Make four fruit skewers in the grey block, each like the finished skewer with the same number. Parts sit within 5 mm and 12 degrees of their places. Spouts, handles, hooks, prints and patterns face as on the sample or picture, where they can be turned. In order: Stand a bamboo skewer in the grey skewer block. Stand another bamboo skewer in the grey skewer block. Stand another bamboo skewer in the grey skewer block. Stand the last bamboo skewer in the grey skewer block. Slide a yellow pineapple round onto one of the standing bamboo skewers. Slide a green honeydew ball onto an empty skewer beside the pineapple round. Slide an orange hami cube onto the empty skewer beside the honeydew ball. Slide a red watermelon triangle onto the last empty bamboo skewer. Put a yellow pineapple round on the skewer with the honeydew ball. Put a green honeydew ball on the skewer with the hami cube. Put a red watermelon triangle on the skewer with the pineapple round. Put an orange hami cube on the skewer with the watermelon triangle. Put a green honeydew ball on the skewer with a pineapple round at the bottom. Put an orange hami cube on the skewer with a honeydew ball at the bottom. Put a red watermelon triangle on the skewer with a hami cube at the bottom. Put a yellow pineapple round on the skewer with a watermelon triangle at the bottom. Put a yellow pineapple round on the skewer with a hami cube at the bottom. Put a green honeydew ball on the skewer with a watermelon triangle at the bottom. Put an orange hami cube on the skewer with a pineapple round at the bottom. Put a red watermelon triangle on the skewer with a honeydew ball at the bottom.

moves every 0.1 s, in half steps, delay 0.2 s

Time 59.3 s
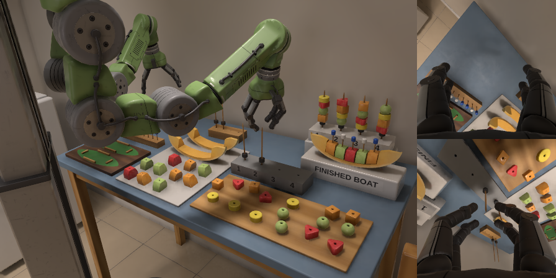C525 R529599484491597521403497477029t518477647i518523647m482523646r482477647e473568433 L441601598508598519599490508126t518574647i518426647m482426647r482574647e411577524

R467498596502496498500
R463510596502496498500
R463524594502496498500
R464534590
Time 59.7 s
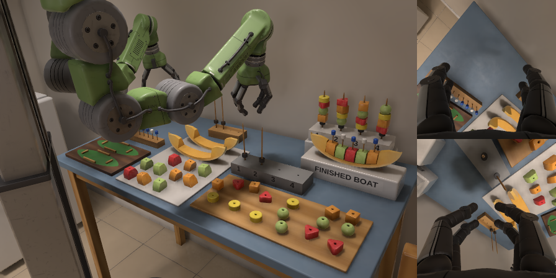C525 R523596506492598521404498474029t518477647i518523647m482523646r482477647e475566444 L441601598508598519599490508126t518574647i518426647m482426647r482574647e411577524

R464544586502498498500
R462550582504496496500
R465556574
R467558566
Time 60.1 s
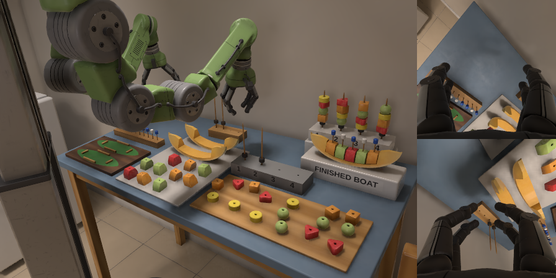C525 R515605527492598520404498471029t518477647i518523647m482523646r482477647e475570456 L441601599508598519599490508126t518574647i518426647m482426647r482574647e411577524

R474554554
R481548543
R486538527
R493526514
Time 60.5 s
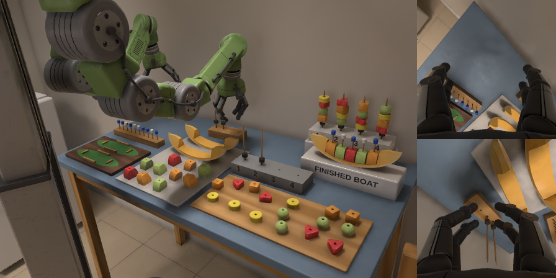C525 R508616541493598521405499470029t518477647i518523647m482523646r482477647e473573464 L441601599508598519599490508126t518574647i518426647m482426647r482574647e411577524

R496516506
R498506502
hold
hold
